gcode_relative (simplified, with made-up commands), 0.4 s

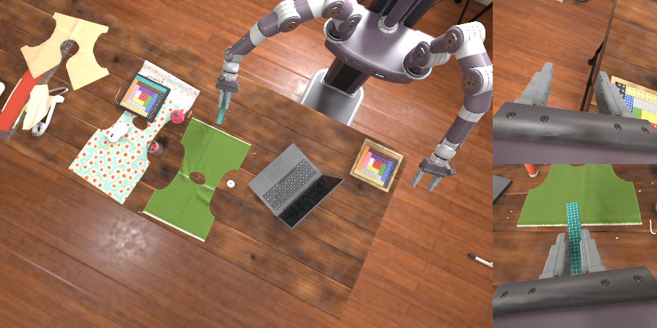R 579 -505 951, 81 16 -56, 20 -98 1, 20. L 512 448 952, 76 14 -63, 19 -98 1, 62. Base. Camera 942 -194 2226, -13 -7 -99, -45 89 -1

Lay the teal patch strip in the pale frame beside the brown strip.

T1 G91 G1 X9.1 Y98.9 Z11.1 A-0.1 B0.1 C8.2 S0.0
T2 G91 G1 X2.9 Y17.0 Z2.4 A0.4 B-0.2 C1.3 S62.1
